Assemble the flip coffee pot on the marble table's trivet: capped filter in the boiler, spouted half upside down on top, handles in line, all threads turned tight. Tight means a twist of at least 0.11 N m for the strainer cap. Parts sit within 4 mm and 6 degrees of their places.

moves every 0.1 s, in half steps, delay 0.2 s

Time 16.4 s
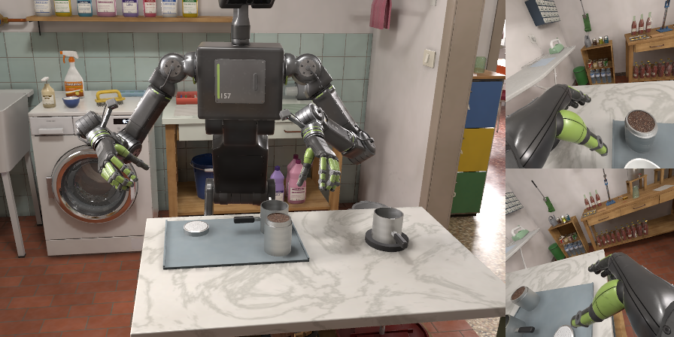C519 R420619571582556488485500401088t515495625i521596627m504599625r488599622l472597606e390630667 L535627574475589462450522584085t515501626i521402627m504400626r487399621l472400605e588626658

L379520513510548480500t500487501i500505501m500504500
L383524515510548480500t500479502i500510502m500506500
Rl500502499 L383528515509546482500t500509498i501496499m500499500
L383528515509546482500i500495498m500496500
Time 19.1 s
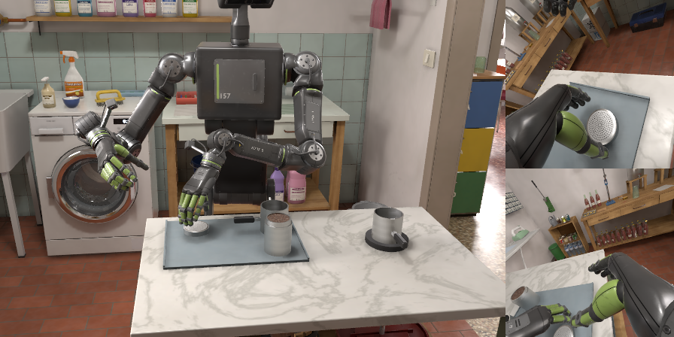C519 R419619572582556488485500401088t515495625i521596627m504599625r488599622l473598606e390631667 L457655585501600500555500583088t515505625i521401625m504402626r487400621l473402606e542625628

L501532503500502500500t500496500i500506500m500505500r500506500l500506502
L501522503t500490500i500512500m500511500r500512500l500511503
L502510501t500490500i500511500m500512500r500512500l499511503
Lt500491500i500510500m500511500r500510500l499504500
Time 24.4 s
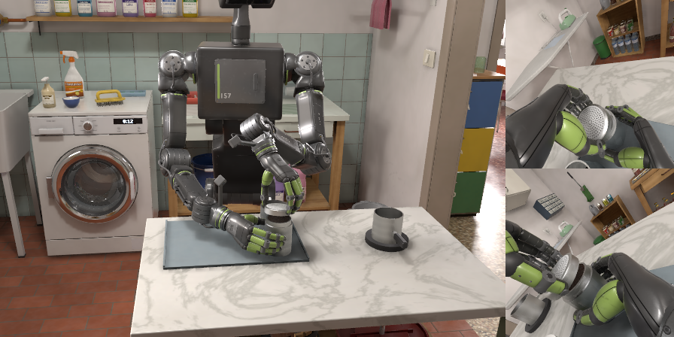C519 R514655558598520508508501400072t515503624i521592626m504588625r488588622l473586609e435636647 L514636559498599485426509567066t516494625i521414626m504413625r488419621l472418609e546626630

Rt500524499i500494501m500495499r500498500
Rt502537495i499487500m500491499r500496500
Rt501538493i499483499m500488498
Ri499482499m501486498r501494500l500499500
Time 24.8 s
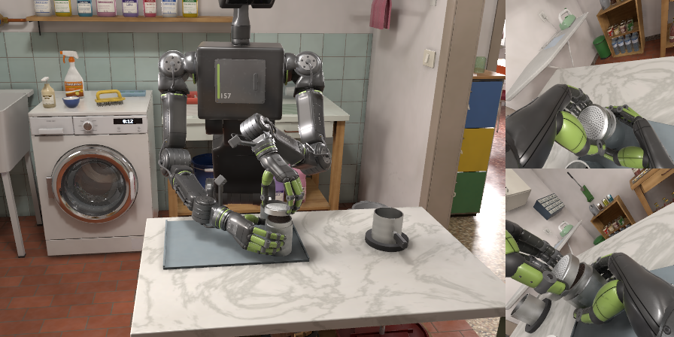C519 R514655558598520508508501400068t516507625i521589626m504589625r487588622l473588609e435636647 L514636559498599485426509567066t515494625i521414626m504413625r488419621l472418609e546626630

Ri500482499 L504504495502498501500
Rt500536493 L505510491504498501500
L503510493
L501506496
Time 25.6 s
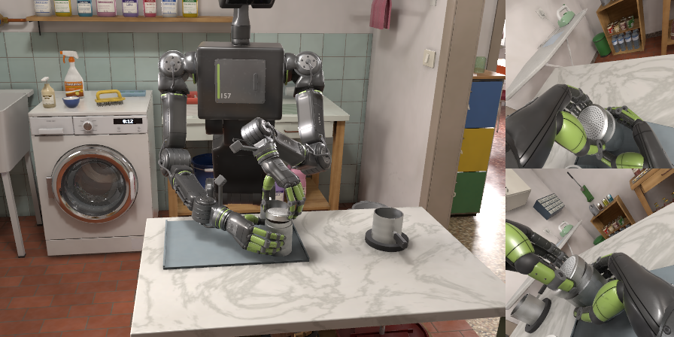C519 R514655558598520508508501400066t516508625i521588626m504589625r488589622l473587609e435636647 L515639556498599487425507566066t515494625i521414626m504413625r488419621l472418609e546626630

L499504497517500496500
Rt499536493 L498504499517500496500
L499504502511500498500
L500504504507500498500
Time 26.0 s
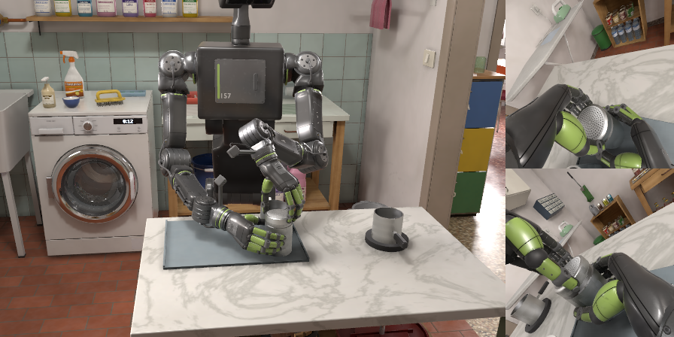C519 R514655558598520508508501400066t516508625i521588626m504589625r488589622l473587609e435636647 L515640555500600498425502567066t515494625i521414626m504413625r488419621l472418609e543624627

L500502504
L499500502t502463494m502512499r500504500
R499498502 L499500502
hold
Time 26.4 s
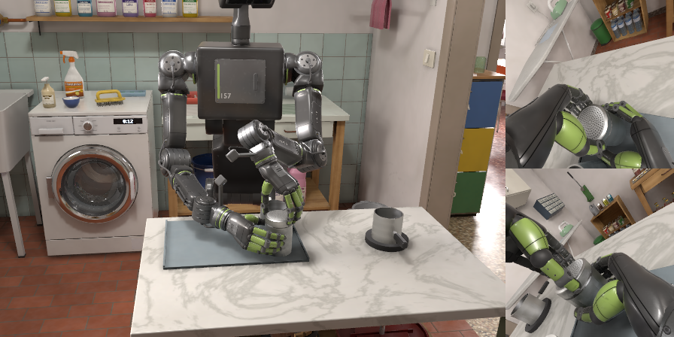C519 R514655558598520508508501400066t515508624i521588626m504589625r488589622l473587609e435636647 L515641556501600502425499566066t515494625i521414626m504413625r488419621l472418609e542622625

hold
L499500502500528500500
L499500504500558500500
L500500506499580502500e577508517
L500500506501596503500e597496516
L500500506502604501500
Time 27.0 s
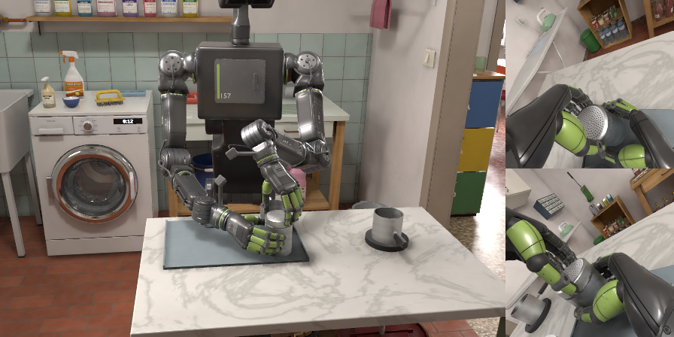C519 R514655558598520508508501400066t515508624i521588626m504589625r488589622l473587609e435636647 L514642556502600502441500581066t515494625i521414626m505413626r487419622l472418609e547624627

L500500506500606500500
L501500509499606502500
L502500507501606503500
L504500506501604503500
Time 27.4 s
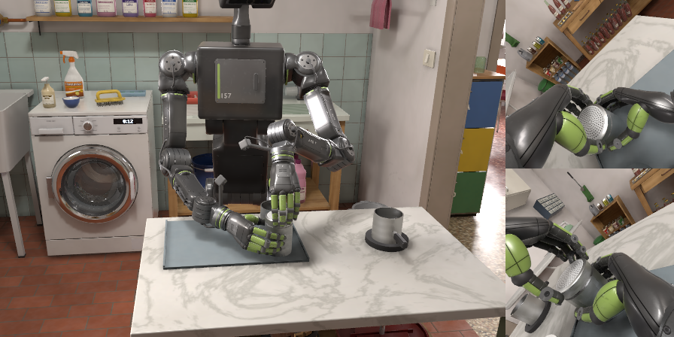C519 R514655558598520508508501400066t515508624i521588626m504589625r488589622l473587609e435636647 L514642557503600502512498599066t515494625i521414626m505413626r487419622l472418609e566622630

L504500506501604503500
L505500504502604501500
L506500502502604501500
L506500502500604500500
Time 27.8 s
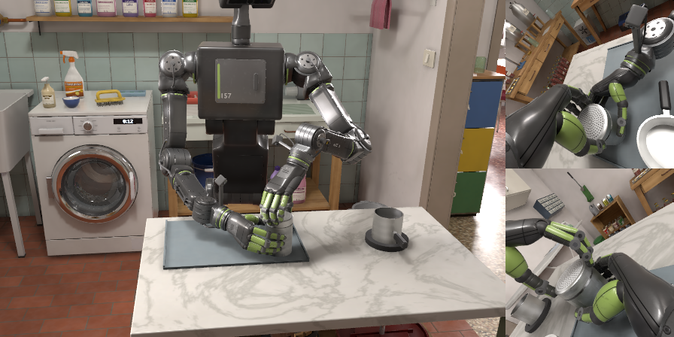C519 R514655558598520508508500400066t515507624i521588626m504589625r488589622l473587609e435636647 L515642557503600500579498561066t515494625i521414626m505413626r487419622l472418609e577614628

L506500502500606500500
L506500500501606498500
L504500500501602498500
L504500500501588498500
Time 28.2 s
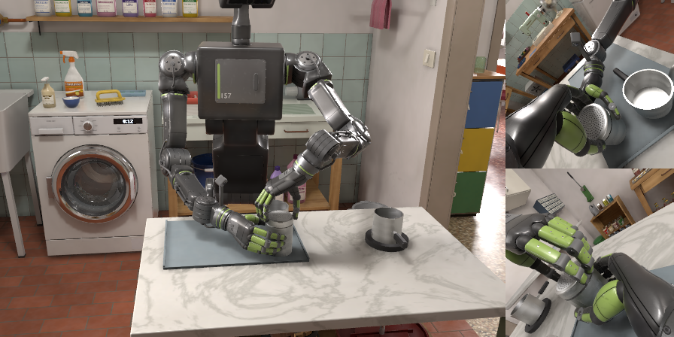C519 R514655558598520508508501400066t515508624i521588626m504589625r488589622l473587609e435636647 L516642558501600498599499488066t515494625i522414626m505413626r487419622l472418609e571605618

L504500500501570498500t501472497i498516499m500510499r501503499e436446460
L504500501501546498500t500490500i499505500m500503500r500501500
L502498501501524498500t500501500i500499500m500499500r500499500l500499500
Lt500503500i500497500m501497500r500497500l500496500
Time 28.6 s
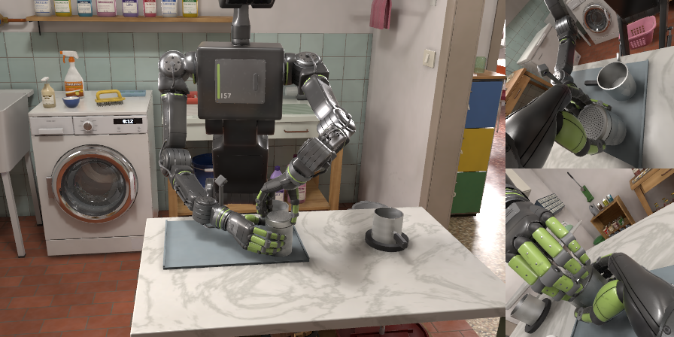C519 R514655558598520508508500400066t515508624i521588626m504589625r488589622l473587609e435637647 L517642557499600498571499429066t515494625i522414626m504412626r487419622l472418609e556594607

L501500503499500497500t500505500i500496500m501495500r500495500l500494500e501490498
L500500504498488499500t500510500i500490500m500490500r500486500l500485496e517498500
L499496504498474499500t500507500r500486500
L498498506500444500500i500496500m499497500l500492497
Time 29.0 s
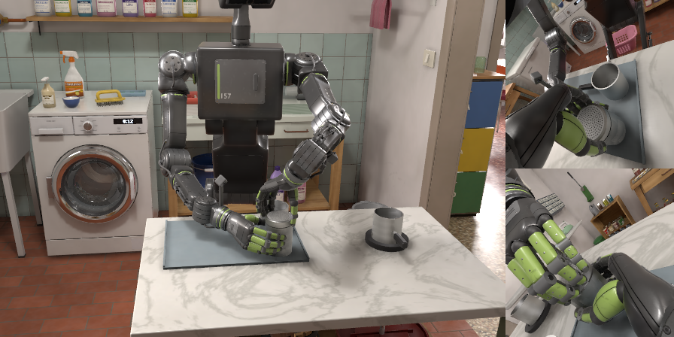C519 R514655558598520508508501400066t515508624i521588626m504589625r488589622l473587609e435637647 L517642557500600499563499423073t516498625i521410626m505409626r487415622l472414609e554591606

L496498505500416500500t500499500r500497500
L496498505500398500500e588544551
L494498504500390500500
L494498504500392500500
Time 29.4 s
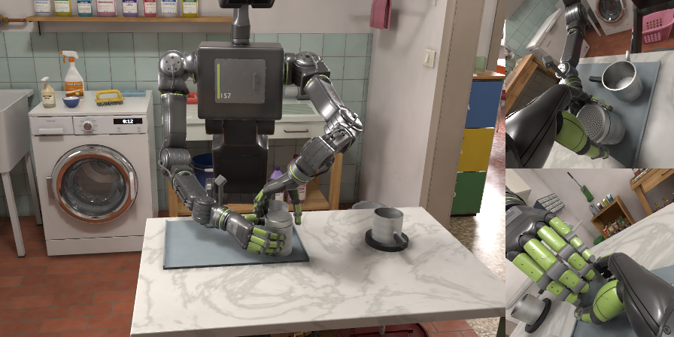C519 R514655558598520508508501400066t515508624i521588626m504589625r488589622l473587609e435636647 L517642557501600498588498453087t515504625i521402626m504402626r487402622l472401605e565597611

L492498503500398500500
L493496502497402501500
L494498500497404501500
L494498500500404500500
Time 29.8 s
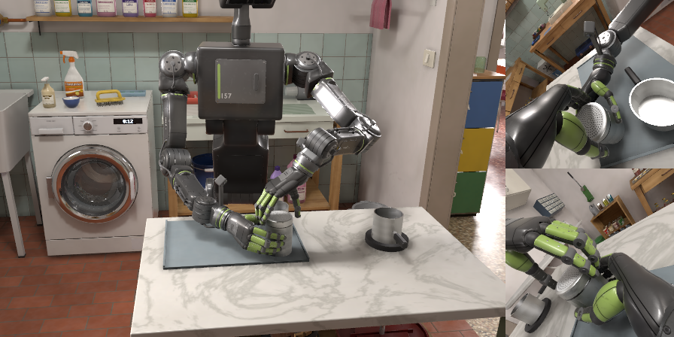C519 R514655558598520508508500400066t515508624i521588626m504589625r488589622l473587609e435637647 L516642558503600500595497531086t516503625i521403626m504402626r487402622l472401605e581604623

L492498499500400500500
L493498497500396500500
L497498497500390500500
L498498495501386498500
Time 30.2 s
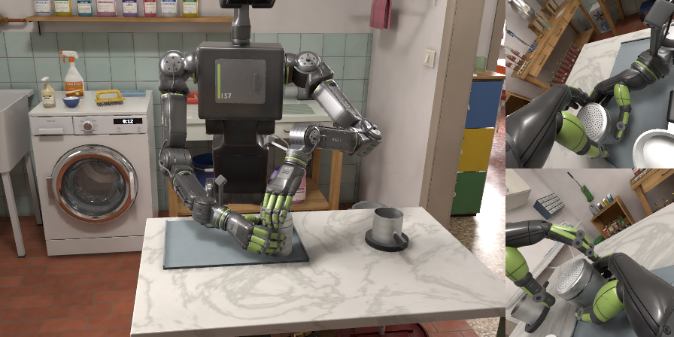C519 R514655558598520508508500400066t515508624i521588626m504589625r488589622l473587609e435637647 L515643557503600501550498587086t516503625i521403626m504402626r487402622l472401605e582609627

L497498497501386498500
L499498497501392498500
L500498500501412496500
L499500502501438496500t499494500i500506500m500506500r500506500l500503501
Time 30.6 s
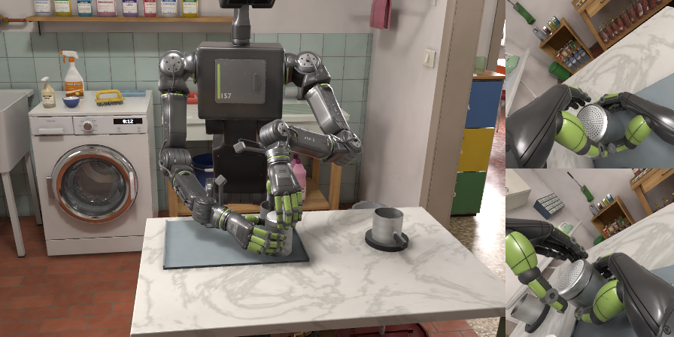C519 R514655558598520508508501400066t515508624i521588626m504589625r488589622l473587609e435637647 L514642556501600502469498595086t516503625i521403626m504402626r487402622l472401605e565616624

Rt502536493i499483499 L501498503501464496500t499489500i500511500m500511500r500511500l500507503
L501498503501484498500t500490500i500511500m500511500r500511500
Lt500491500i500509500m500506500r500509500l501511503
Lt501492500i499502500m500501499r500502500l501505501
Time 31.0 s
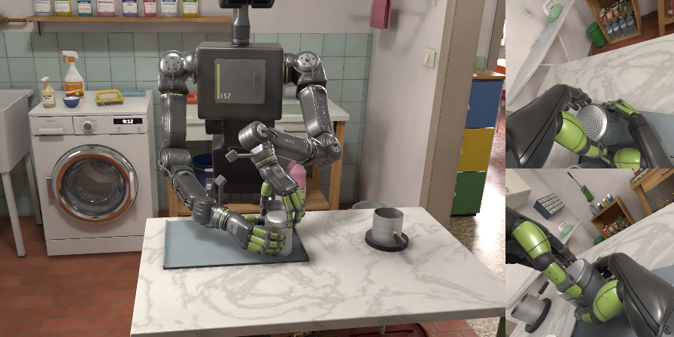C519 R514655558598520508508501400066t515508624i521588626m504589625r488589622l473587609e435637647 L514642556501600502427499569074t515498625i521409626m504408626r487408622l472405607e551617620

Lt501477499i499508500m500505499
Rt502534494 Lt502464495i499516499m500509498l500499500
L499498502500506500500t502466495
Rt501533494i499484499m500487499 L499498504500528500500t502465493i499520498m501513498r500503500l500503500
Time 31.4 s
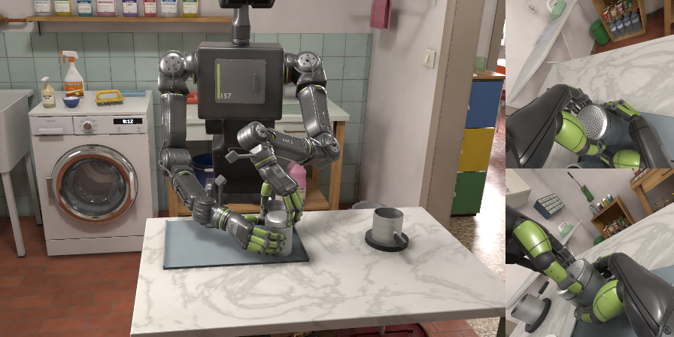C519 R514655558598520508508500400066t515508624i521588626m504589625r488589622l473587609e435637647 L514642556501600502426499567066t515493625i521412626m504411625r487414622l473412609e551617620

L500498504500556500500m501514498r500504500e557498509
L500498504500582500500i500522498
L500498506500598500500i500521498r501504499
L501498509500604500500
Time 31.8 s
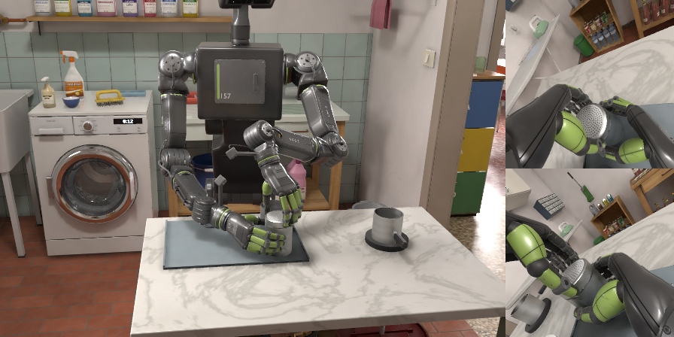C519 R514655558598520508508500400066t516508624i521588626m504589625r488589622l473587609e435637647 L514643556502600502449499586065t516492625i521412625m504411625r487416622l473415609e557617621

Rt500532495i499484500 L501498509499604502500t501466494i499520498r501504500e586472522
Ri499485500 L502498507499604502500t500468495i499519499m500513499
L502498507499604502500t500470496i499518499m500512499
L502498507501604503500t500471496i499517499r500503500
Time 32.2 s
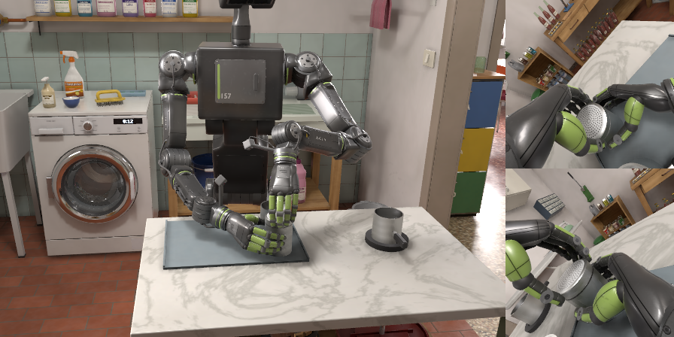C519 R514655558598520508508500400066t515507624i521588626m504589625r488589622l473587609e435637647 L515643557503600501524498597065t516492625i522412625m504411625r487416622l473415609e575613626

Rt501535494i499484500 L500500506501602503500t500473496i499516499e526450482
Rt501536493i499483499 L502500505499598502500t501471496i499517499e512442468
Rm500487498 L506498502499596502500t501469495i499518499
L504498501500598500500t501468495
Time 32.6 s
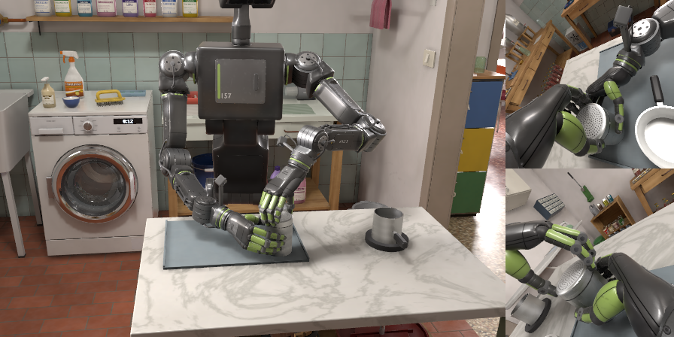C519 R514655558598520508508500400066t515507624i521588626m504589625r488589622l473587609e435637647 L515643558503600500585498553065t515492624i521413625m503411625r487416622l473415609e585604625

L504498501500602500500m501513499
L504500500500604500500
L503500499500604500500
L502498501500592500500
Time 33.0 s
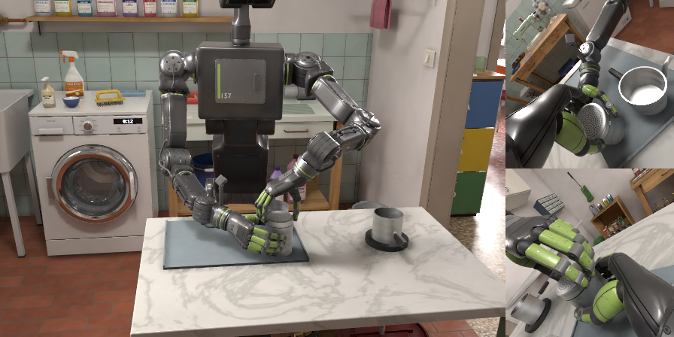C519 R514655558598520508508500400066t515507624i521588626m504589625r488589622l473587609e435637647 L517643558501600498598499481065t515492624i521412625m504411625r487416622l473415609e578597617

Rt501535494i500485499m500487499 L500498500500572500500t501473496i500516499m501511498
L500498500499548497500t500488500i500507500m500505500r500501500
L499498502499526497500t500501500i500499500m500499500r500499500l500499500
Rt501533495 L501498503498512499500t500502500i500497500m500497500r500497500l500497500
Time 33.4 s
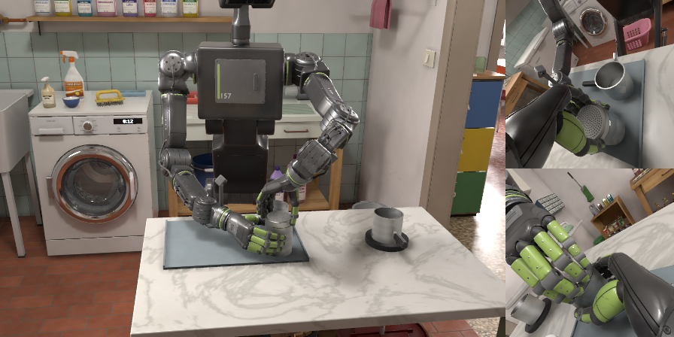C519 R514655558598520508508500400066t515507624i521588626m504589625r488589622l473587609e435637647 L517643557499600498569499428066t515493624i521413625m504411625r487416622l473415609e559591607

Lt500504500i500495500m500495500r500495500l500495500
Ri499485500m500488499 L501498503500490500500t500512499i500492500m500489499r500486500l500488496
Rt501532495 L499498504501476498500t500510500i500492500m500492500r500488500
L496498505501450498500t500506500i500496500m500498500r501493499l500494497e551516518
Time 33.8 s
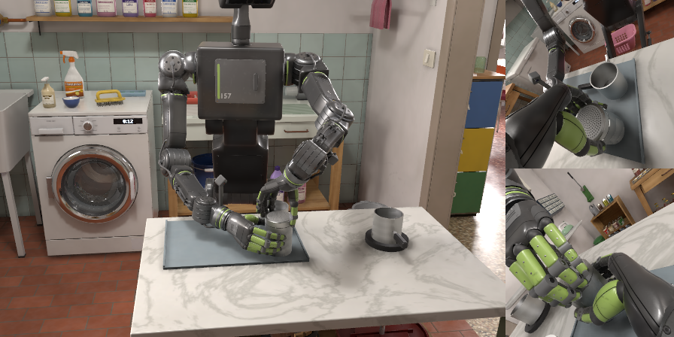C519 R514655558598520508508500400066t515507624i521588626m504589625r488589622l473587609e435637647 L517643557500600498563499423074t515497625i521408625m504407626r487412622l472410609e555589605

Rt501534494i499484499m500487498 L496498505498422499500t501500500l500500501
Rt501536493i499483499 L498498506498402499500t500499500
L495496507499390502500t500499500
L494496504499392502500l500499500
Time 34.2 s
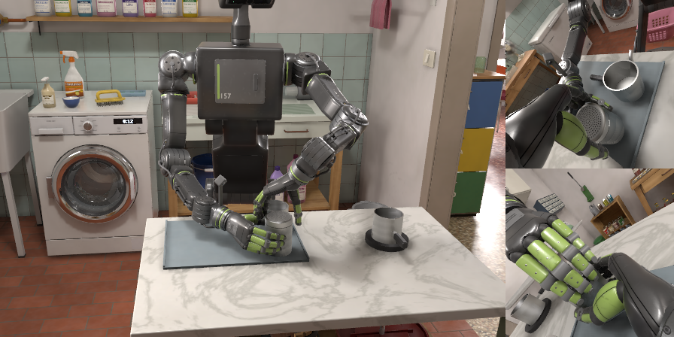C519 R514655558598520508508500400066t515507624i521588626m504589625r488589622l473587609e435637647 L517643557502600498591497458087t515504624i521402625m504402625r488402621l472403606e567593610

Rt501535494 L492496503499400502500l500498499
L490498503499404502500
Rt501534494i499484499r500494500 L491498501500406500500
L494498500500408500500
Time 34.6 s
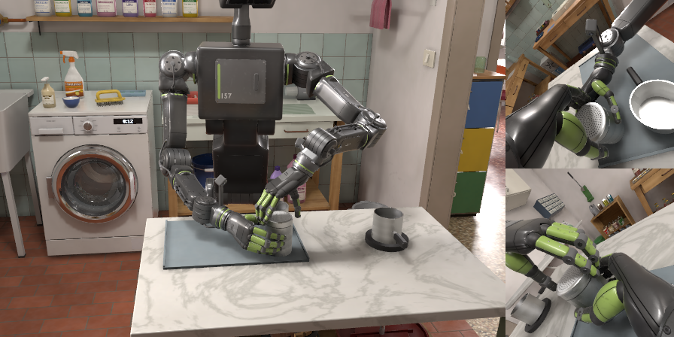C519 R514655558598520508508500400066t515507624i521588626m504589625r488589622l473587609e435637647 L516643558503600499594498535086t515504624i521402625m504402625r488402621l473403606e584599621

L494496498498406499500
L494498498498402499500
Rt501532495i500485500m501488499 L494498498500398500500
L495498496500390500500
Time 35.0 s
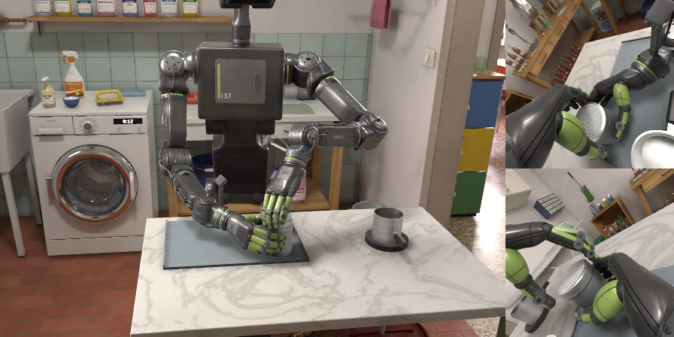C519 R514655558598520508508500400066t515507624i521588626m504589625r487589622l473587609e435637647 L515643557503600501548498587086t515504624i521402625m504402625r488402621l473405607e586602625

Ri500486500 L498496495501386498500
Ri499485500 L499498497501386498500
Rt501534494i499484499m500487498 L499498497501400498500
L500498500501424496500t500498500i500501500m500501500r500502500l499500500
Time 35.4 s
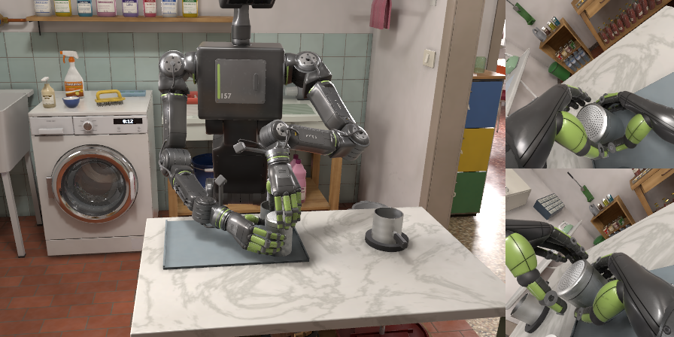C519 R514655558598520508508500400066t515507624i521588626m505589625r487589622l473587609e435637647 L514643556501600502469498595086t515504624i521402625m504402625r488402621l473405607e572610621

Rt501535493i499483499 L501498503501452496500t500488500i500512500m500512500r500513500l499510502
Rt501535494 L501498503501476498500t500488500l499506502
Rt501534494i500484500m500487499 L501498503501490498500t500489500i500511500m500512500r500511500l500504501
Ri500485499 Li499501500m500500499r500501500l500499500
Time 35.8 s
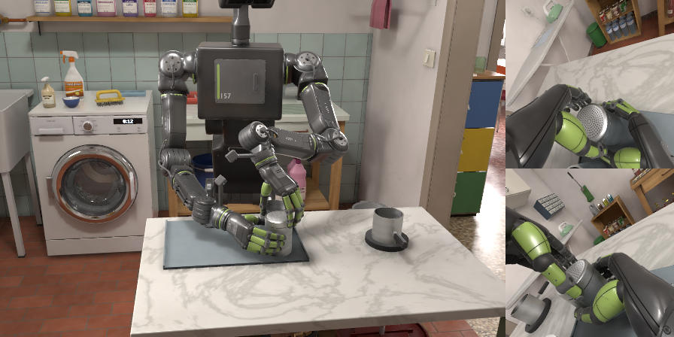C519 R514655558598520508508500400066t515507624i521588626m504589625r487589622l473587609e435637647 L515643556501600502427499568072t515497625i521410626m504409626r488410621l472411609e556612618

Lt501480499i499507500m500503499
Lt502466496i499515500m501507499
Rt500533495 Lt502466495i499517499m501509499
L501498503500516500500t502464493i499522498m501514498r500503500l500503500
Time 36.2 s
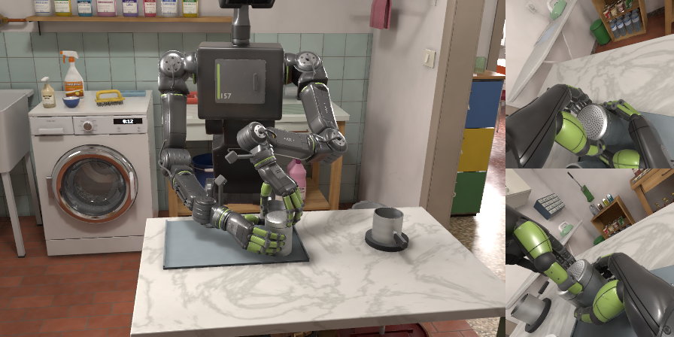C519 R514655558598520508508500400066t515507624i521588626m504589626r487589622l473587609e435637647 L515643556501600502426500567067t515493624i521411625m504410625r488414621l472411609e555612617

Rt500531495i499485500m500488499 L501498503500542500500m500515498r500504500l500504500
Ri499486500 L500498504500570500500e570492514
L500498506499592502500r500505500
Rt500532495i499485500 L502498507499604502500
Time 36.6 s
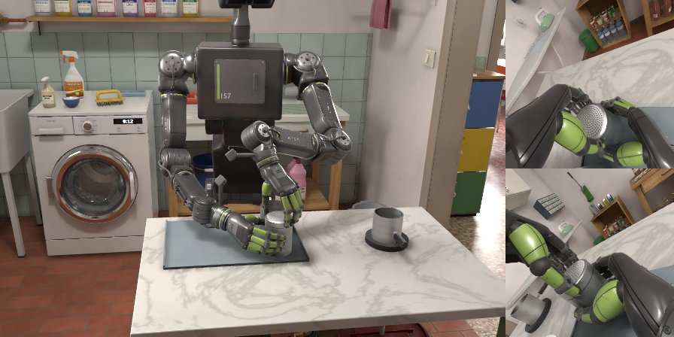C519 R514655558598520508508500400067t515507624i521588626m504589626r487589622l473587609e435637647 L514643556502600502441499581065t516492625i521412625m503411625r488416621l472415609e558612618

Rt500533494i499484499m501487498 L502498507500608500500t500466494i499521499m501513499
L502498507500608500500t500468495i499520499e579464524
Rt501534494 L502498507499608502500t499469495i499519499
L504500506499602502500t499470496i500518499m501512499
